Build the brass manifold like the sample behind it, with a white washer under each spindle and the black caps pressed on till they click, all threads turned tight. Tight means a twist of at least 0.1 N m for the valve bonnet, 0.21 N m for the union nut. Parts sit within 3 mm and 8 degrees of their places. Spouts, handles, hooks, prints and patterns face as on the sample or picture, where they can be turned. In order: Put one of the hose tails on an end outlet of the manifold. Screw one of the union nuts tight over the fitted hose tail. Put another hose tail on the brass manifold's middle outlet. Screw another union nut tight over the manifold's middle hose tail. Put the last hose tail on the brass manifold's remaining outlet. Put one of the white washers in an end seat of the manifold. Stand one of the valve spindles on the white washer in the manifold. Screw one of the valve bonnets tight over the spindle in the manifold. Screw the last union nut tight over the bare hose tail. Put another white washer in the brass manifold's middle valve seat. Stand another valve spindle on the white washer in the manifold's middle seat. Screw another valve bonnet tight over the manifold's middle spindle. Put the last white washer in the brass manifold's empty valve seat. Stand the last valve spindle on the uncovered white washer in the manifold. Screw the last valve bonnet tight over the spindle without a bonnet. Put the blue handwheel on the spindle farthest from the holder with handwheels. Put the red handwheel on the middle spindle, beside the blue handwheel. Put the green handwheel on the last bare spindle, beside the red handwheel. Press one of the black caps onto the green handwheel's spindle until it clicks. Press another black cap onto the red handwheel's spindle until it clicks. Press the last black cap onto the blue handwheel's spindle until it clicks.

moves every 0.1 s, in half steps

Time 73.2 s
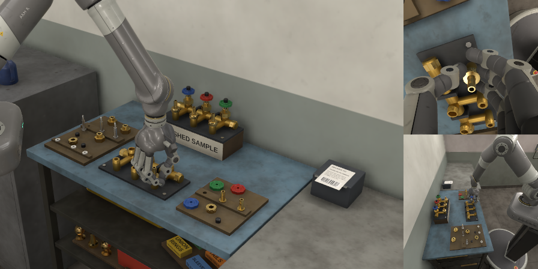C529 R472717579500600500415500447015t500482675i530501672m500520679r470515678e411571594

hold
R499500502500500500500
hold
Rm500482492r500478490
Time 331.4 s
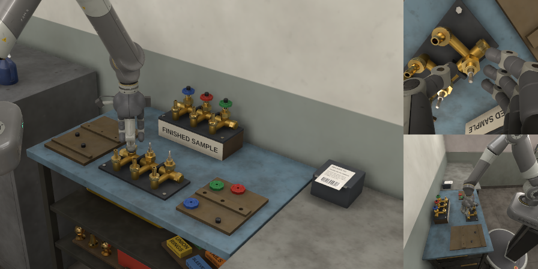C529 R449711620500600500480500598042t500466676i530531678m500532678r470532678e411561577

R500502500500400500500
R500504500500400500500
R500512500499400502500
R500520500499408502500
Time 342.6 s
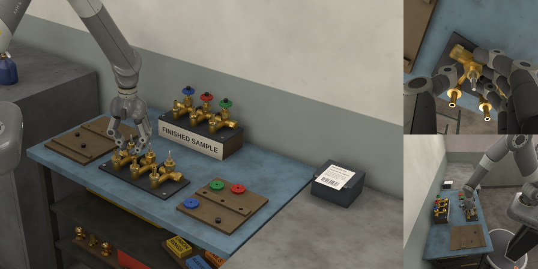C529 R448715620500600500599500487026t500478675i530512675m500527679r470513675e397564596

R501500503500604500500t500513495e466514541
R501500503500604500500t500514495i500499500
R501500503500602500500
R502500501500588500500
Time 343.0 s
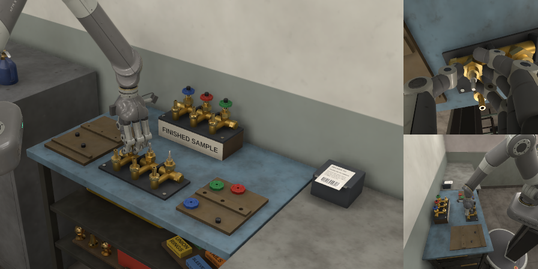C529 R448715620500600500558500419026t500478676i530512675m500527679r470513675e390567604

R502500501500572500500
R502500501500556500500t500512496i500501501
R501500498500544500500t500511496m500482495
R501500498500534500500
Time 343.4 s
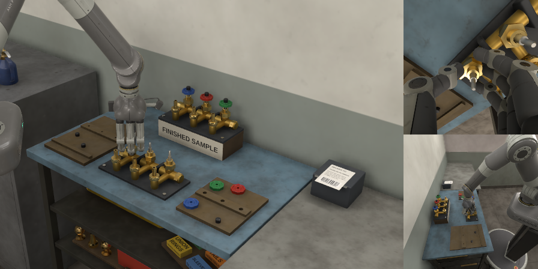C529 R449714621500600500505500400026t500478676i530512676m500527680r470513675e386570609

R500500500500528500500t500511496r500501501
R500500500502526501500t500510496i500501500m500483495
R500500500502526501500m500484496
R500500500500528500500t500510497r500501500
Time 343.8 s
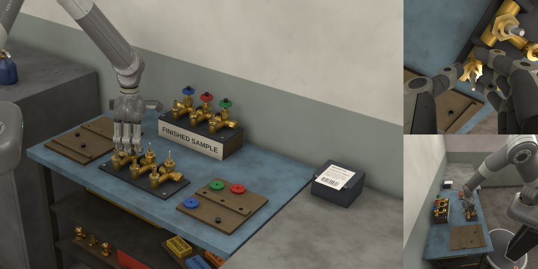C529 R449715621500600500487500401027t500477676i530513676m500527680r470514676e384572611

R500500500500528500500m500482495
R500500500500526500500
R500500500500526500500m500483495
R500500500501528498500m500484496
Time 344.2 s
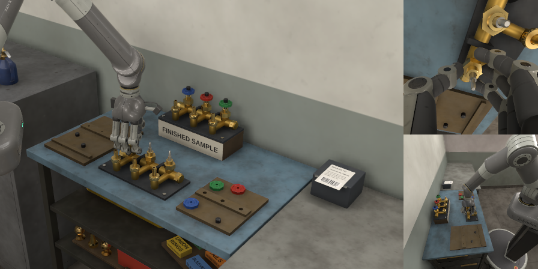C529 R449714620500600499467499406027t500477676i530513676m500527680r470514676e382573614

R500500500501528498500
R500500500499492502500
hold
Rt500510496m500481494
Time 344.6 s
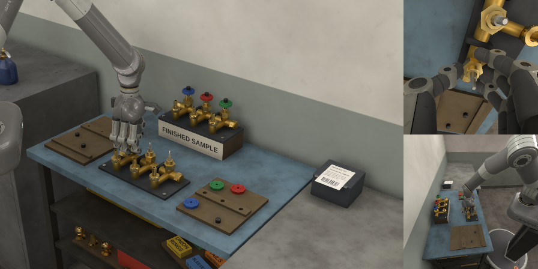C529 R449714621499600499464499407028t500477676i530513676m500528680r470515676e382573614

hold
hold
R501500498503508499500m500483495
R503500499503516499500t500511496m500481494
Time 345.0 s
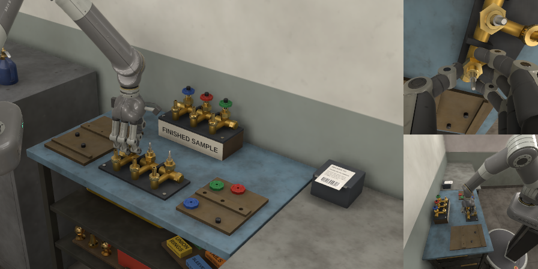C529 R449714621500600500461500408029t500476676i530513676m500528680r470515676e382573614

R503500499501518498500t500512496r500499500
R503500499501514498500t500513496i500499500m500480494
R503500499501510498500m500481494
hold
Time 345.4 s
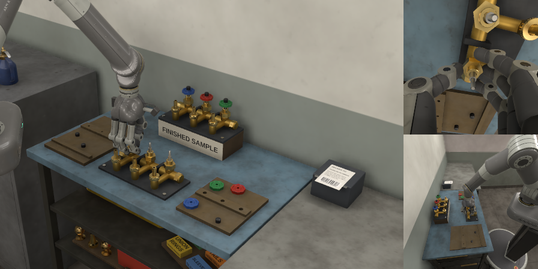C529 R449714621500600500454500411029t500476676i530513676m500529680r470514676e381574615

hold
R503500499502504501500t500510497m500486496
R503500497502506501500t500503499m500495499
Rt500499500i500501500m500501500r500501500
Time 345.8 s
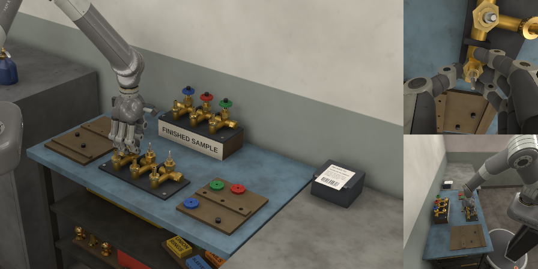C529 R449714621500600501452501412031t500476676i530513676m500530680r470514676e381574614

Rt500498500i500503500m500502500r500503500
R501500498t500497500i500504500m500503500r500504500
R501496498t500496499i500505500m500503499r500505500
R501480498500498500500t500488499i500517501m500508498r500515501
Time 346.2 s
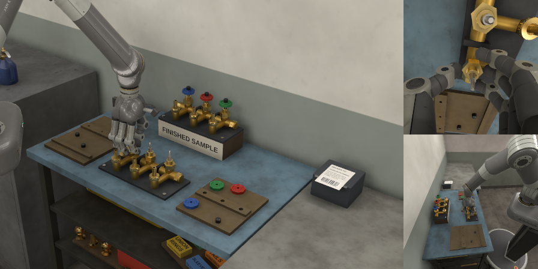C529 R449714620500600501451501413037t500472676i530516676m500533680r470517676e381574614

R505462491500490500500t500481500i500523502m500514499r500524502
R521448472500480500500t500484500i500523502m500511499r500522502
R539442453500470500500t500490500m500505499
R553450437500464500500i500507500
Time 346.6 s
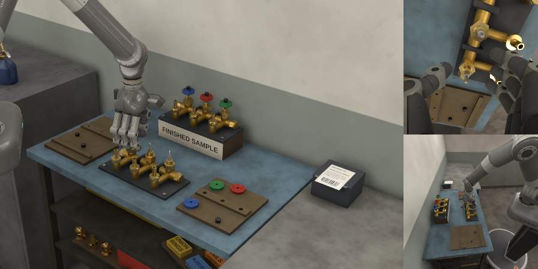C529 R454704614501600501464501407065t500456676i530540678m500544678r470541678e382567607

R560462426500464500500
R563472423500466500500
R563480421498466499500r500501500
R563488421498466499500
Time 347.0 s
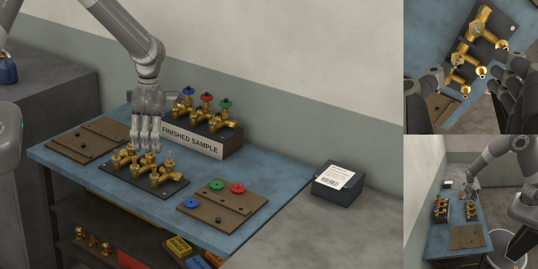C529 R466697600501600501488501401066t500454676i530543678m500544678r470542678e393562597

R565496422500466500500
R566504420500466500500
R564510419500466500500
R563518423500466500500
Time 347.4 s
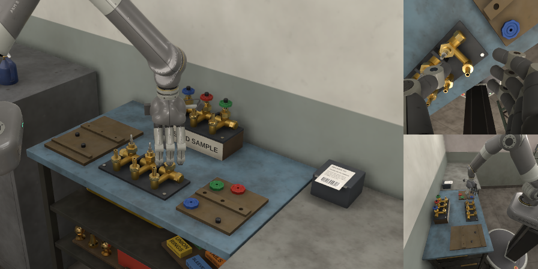C529 R482697580500600501518501402066t500454676i530543678m500544678r470543678e407565588

R560528424498466499500
R556540431501468498500
R548550439501470498500
R536556456501476498500
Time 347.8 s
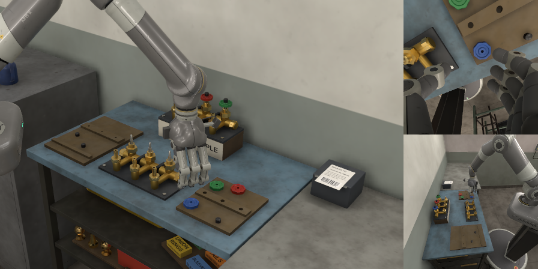C529 R495706564499600501542501409066t500454676i530543678m500544678r470543678e423572580

R522558474501480498500
R511548487499486497500
R504534495499492497500
R500518500
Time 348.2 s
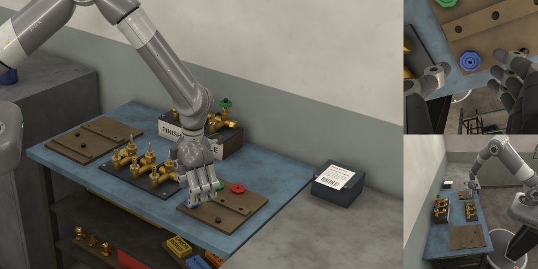C529 R498716560500600501552501415066t500454676i530543678m500544678r470543678e430578577

R499506502500500500500
hold
hold
R498514499t500504500i500496500m500496500r500496500
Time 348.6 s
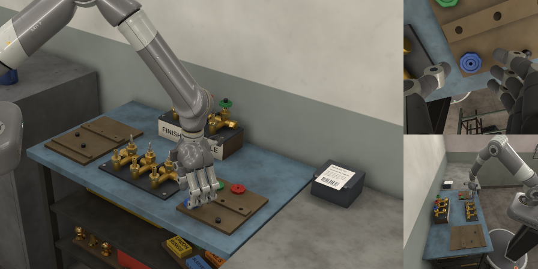C529 R498718560500600501553501415066t500454676i530543678m500544678r470543678e430579577

R498528499t500512500i500488500m500488500r500488500
R500528500498500499500t500512500i500488500m500488500r500488500
R500518500t500512500i500488500m500488500r500487500
R497508501t500502500i500499500m500499500r500499500
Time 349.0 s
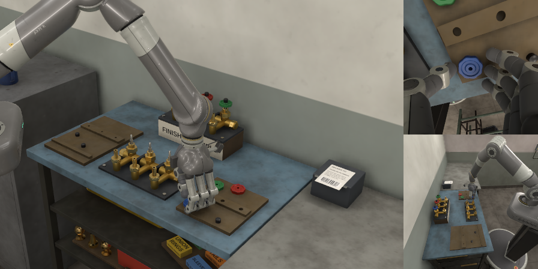C529 R498723560500600500553500415044t500465676i530531678m500532678r470531678e433582578

Rt500505498i500497499m500498499r500497499
R500502500t500502500i500499500m500499500r500499500
Rt500504499i500497500m500497500r500497500
Rt500506499i500497500m500497500r500496500
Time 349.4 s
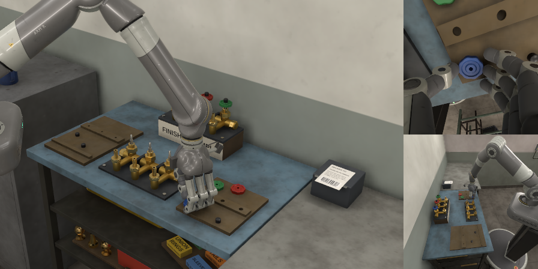C529 R498723560500600500553500415039t500468676i530529678m500531678r470529678e433582578

Rt500507498i500496499m500496499r500496499
Ri500498499
Rt500504500
R500498500m500495499
R497478501
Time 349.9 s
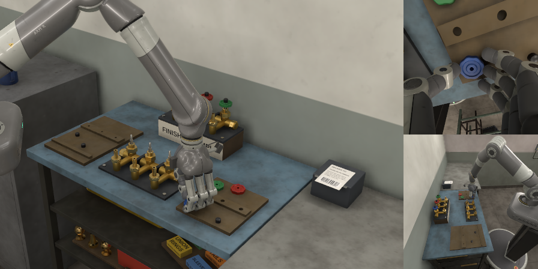C529 R498723560500600500553500415037t500471675i530526677m500531678r470525677e433582578

R493456508t500504499i500499500m500494499r500499500
R479436526t500504499m500496500
R464428546t500503499i500498500r500498500
R450434558t500501501i500499501m500499501r500499501
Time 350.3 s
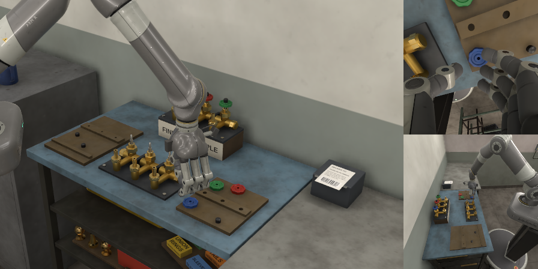C529 R493710566501600500553500415027t500475675i530525677m500525677r470524677e423572580

R466464541t500499501i500502501m500501501r500501501
R489492513i500501501m500500501r500501501
Rt500501500m500499500r500499500
Rt500503499i500498499m500497499r500498499
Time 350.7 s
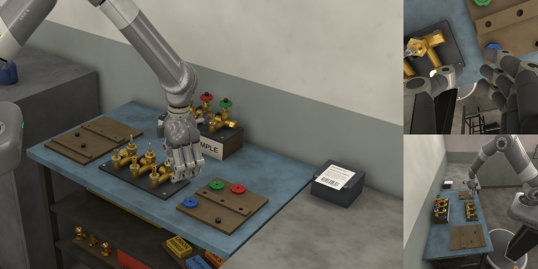C529 R489706571500600500553500415028t500475676i530526678m500526678r470524678e418569582

Rt500499500i500500501m500499500r500499500
R503500497t500499500i500501500r500501500
R515504482498500499500t500493501i500506501m500506501r500507501
R525508469497500497500t500484501i500513500m500514500r500515501
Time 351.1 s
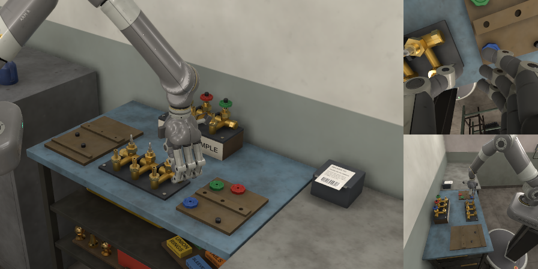C529 R490706569500600499553499415028t500474675i530527678m500525678r470525678e419569582

R531522462497500497500t500481501i500516500m500518500r500518500
R530534464496500499500t500485500i500513500
R525538473496500499500
R515536482497500497500r500503500
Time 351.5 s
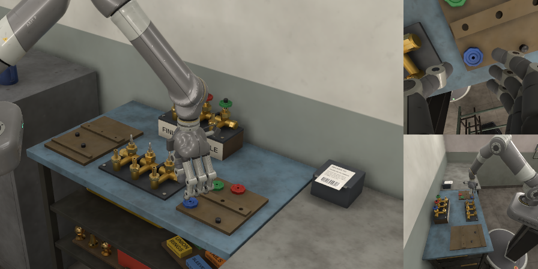C529 R497713562502600496553496415063t500456676i530542678m500542678r470542678e426575581

R507530492
R503522497t500499500
R501512498
hold
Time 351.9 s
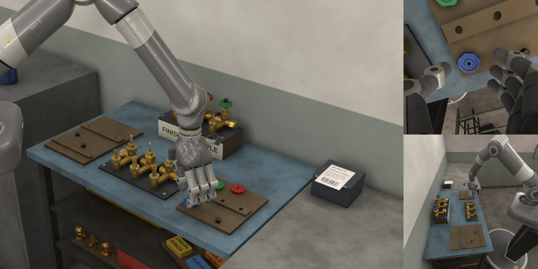C529 R498718561503600496553495415065t500455676i530543678m500543678r470543678e429578581

hold
hold
R498514506t500501500i500499500m500499500r500499500
R494528511t500504500i500498500m500498500r500498500
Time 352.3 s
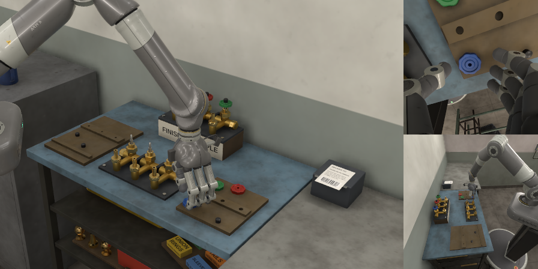C529 R497720561503600496553495415064t500455676i530543678m500543678r470543678e429579581

R495530507t500503500i500497500m500497500r500497500
R497522503t500503500r500498500
R500510500t500501500
hold
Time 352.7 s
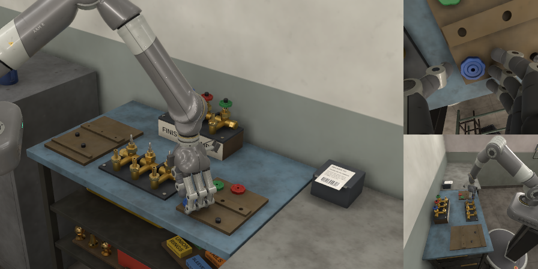C529 R497724562503600496553495415059t500458676i530540678m500540678r470541678e431581582

hold
Rt500509500i500491500m500491500r500491500
Rt500512500i500488500m500488500r500488500
Rt500512500i500487500m500488500r500488500
Rt500503499i500498499m500499499r500497499
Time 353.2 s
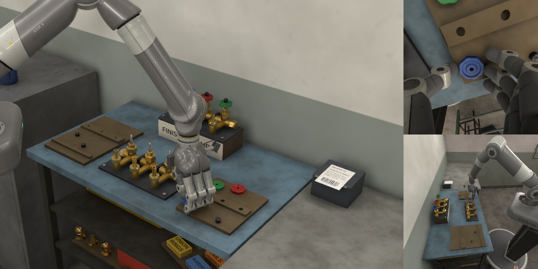C529 R497723561503600495552494415040t500467676i530531678m500531678r470534679e431581581

Rt500505498i500497499m500497499r500494498
Rt500507498i500498499m500495499r500493498
Rt500508498i500496499m500495499
Rt500506499
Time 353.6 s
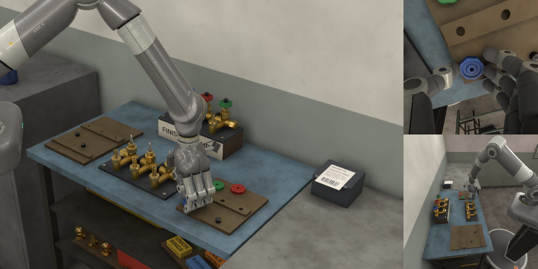C529 R497724561503600495552494415037t500471675i530528677m500531678r470534678e431581582

Rm500494499r500492499
Ri500499500
hold
Rt500505499m500493499
hold
R500490506t500504499m500494499
R497470507
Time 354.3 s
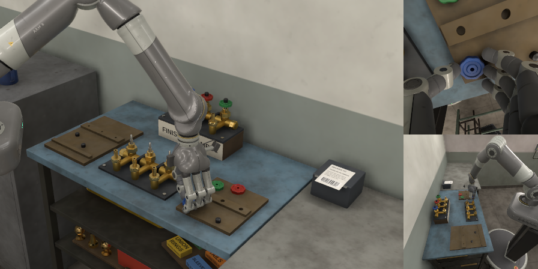C529 R497723562503600495553495415037t500471675i530526677m500532678r470530678e430581582

R487446517t500502500r500497499
R472428534t500501500i500501501m500495499r500501500
R457428552t500501500
R446438565
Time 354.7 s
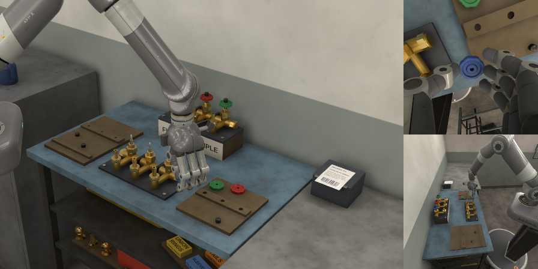C529 R491709569503600496553495415038t500470676i530527678m500531678r470528678e419571584

R439450571499502502500t500502499m500495499r500499500
R435458576t500503499i500499500m500494499
R435466578t500504499
R434472580
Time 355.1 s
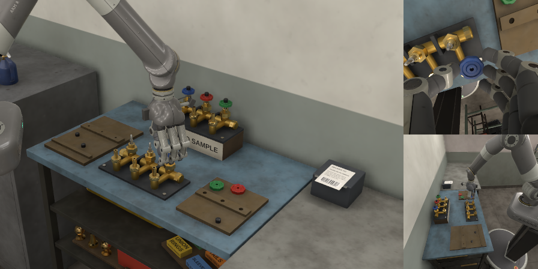C529 R477699586503600496552495415038t500470676i530526678m500531678r470527678e403562589

R433478582
R434482580
R434488580500502500500t500502500m500495499
R435494578i500501500r500501500
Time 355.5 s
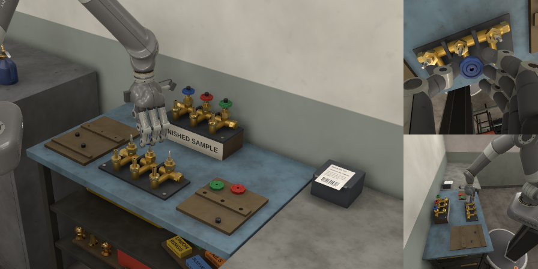C529 R462695604504600496551494414038t500470676i530526678m500531678r470527678e389558592

R439498571
R449504562e464504523
R462512545
R474516531
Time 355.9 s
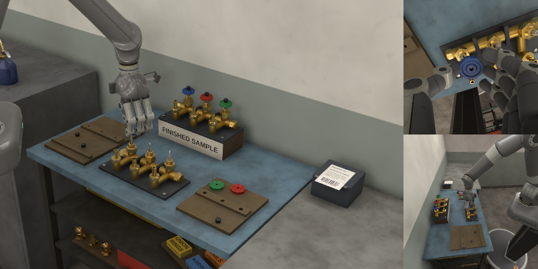C529 R450696618504600495551494414038t500469676i530527678m500531678r470528678e381559597

R486514516
hold
R499502502
hold
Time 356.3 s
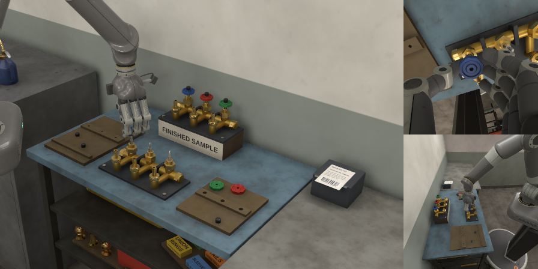C529 R448698620503600496551495414038t500469676i530527678m500531678r470528678e380559598

hold
R500508500498500499500
R500518500
R499524502499500497500
R500522500
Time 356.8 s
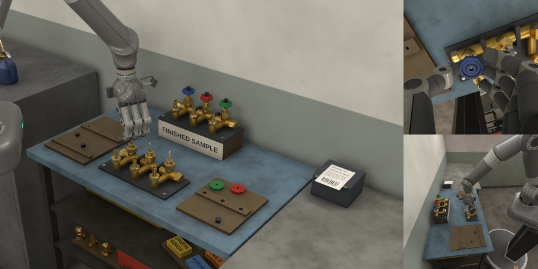C529 R449701620504600494551493414038t500470676i530527678m500531678r470528678e381561601

R498518499500500500500
R500512500
hold
hold
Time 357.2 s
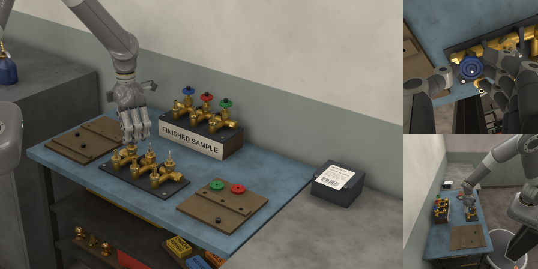C529 R448704620504600494551493414038t500469676i530527678m500531678r470528678e382563602

hold
R501500498500502500500t500501500m500498500
R500500500500504500500t500501500m500499500
R500500500t500498500i500502500m500501500r500502500
Rt500497500i500503500m500503500r500503500
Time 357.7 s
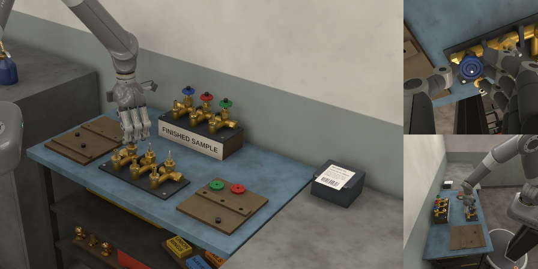C529 R448704620504600494550493413039t500469676i530527678m500531679r470528678e382563602

Rt500496500i500505500m500504500r500505500
R501498498t500492500i500509500m500508500r500508500
R503484497500504500500t500487499i500513500m500511499r500513500
R513468494500510500500i500511500m500508499
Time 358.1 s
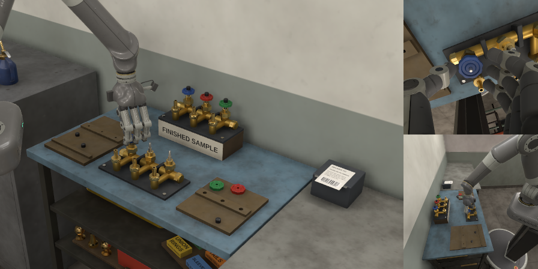C529 R449703620504600494548493413055t500461676i530537678m500539679r470537678e382562602

R541464481500520500500
R570470466500530500500t500497500
R586480457499530502500
R591488457501528503500
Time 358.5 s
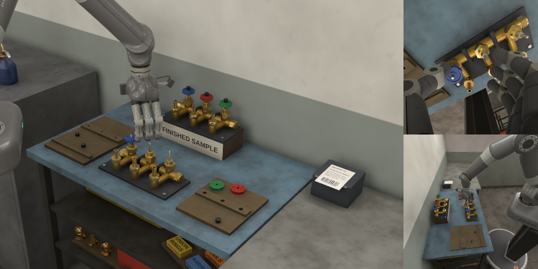C529 R462696613502600494531493405066t500454676i530543678m500543678r470543678e387563601

R591496457502528501500
R591500455501528498500
R591502455501526498500
R591506455500526500500
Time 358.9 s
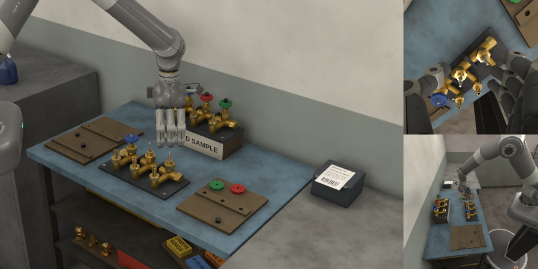C529 R483696604501600494510494401066t500454676i530543678m500543678r470543678e401571602

R591510455500526500500
R591512457501526498500
R591516457501526498500
R589520456501526498500
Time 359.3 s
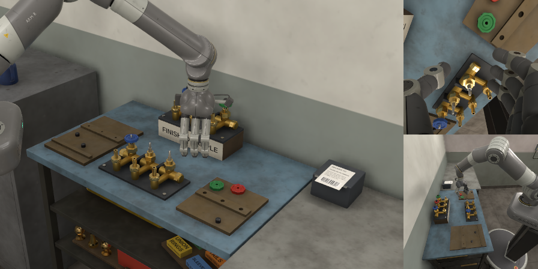C529 R503699594499600494489494401066t500454676i530543678m500543678r470543678e417582601

R589526456501526498500
R586530459501526498500
R580536462501524498500
R575542466501524498500
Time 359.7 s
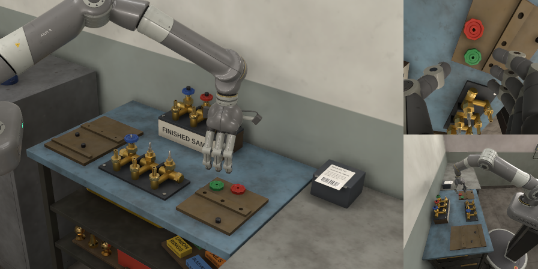C529 R520704586497600494472493404066t500454676i530543678m500543678r470543678e433598595

R559546473503522497500
R541546481503518497500
R523540489501514498500
R510534495501510498500
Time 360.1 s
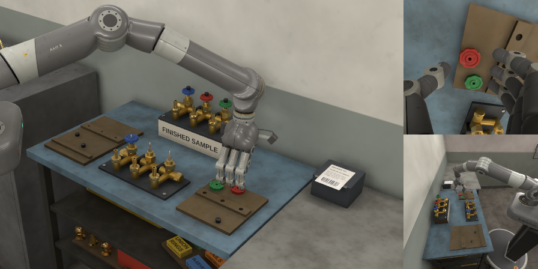C529 R532715580497600495456494410066t500454676i530543678m500543678r470543678e442611590

R503518499
hold
hold
hold
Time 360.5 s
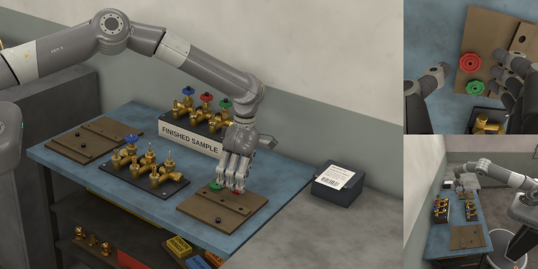C529 R533718580497600496454495411066t500454676i530543678m500543678r470543678e443612590

R500516500t500504500i500496500m500496500r500496500
R500530500498500499500t500505500i500495500m500495500
R500530500t500505500i500495500r500495500
R499520502t500501500i500499500m500500501r500500501
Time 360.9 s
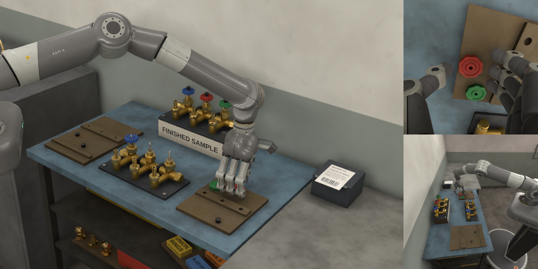C529 R533722580497600495454494411060t500457676i530540678m500540678r470540678e444615590

R500508500t500504499i500498500m500498500r500498500
Rt500502500r500498500
Rt500503500r500498500
Rt500505500i500497500m500497500r500497500
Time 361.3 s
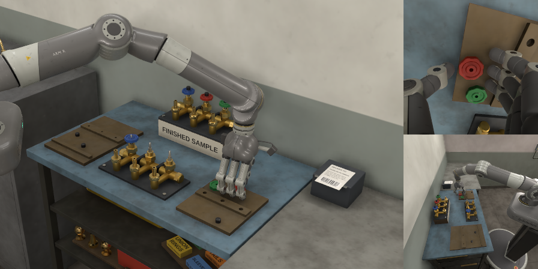C529 R533724580498600495454494411054t500461676i530537678m500538678r470538678e444616590

Rm500497500r500497500
Rt500507499i500496500m500496500r500495500
Rt500507498i500495499m500495499r500495499
Rt500506498i500495499m500495499r500495499
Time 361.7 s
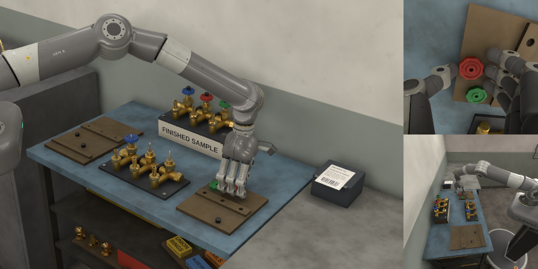C529 R533724580498600495454494411044t500467675i530534678m500534678r470534678e444616590

Rt500505499i500495499m500495499r500495499
Rt500504500r500496500
Rm500497500
Rt500504500i500498500m500496500r500497500
Ri500498500m500495500
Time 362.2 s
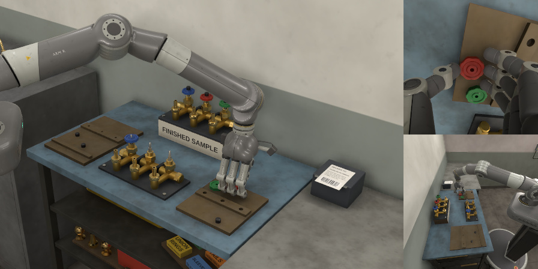C529 R533724580498600495454494411038t500471675i530528677m500532678r470528677e444616590

Ri500497500r500498500
Rt500504499m500494499r500498500
Ri500498500
Rt500505499
R500498500r500499500
R497482501t500504499
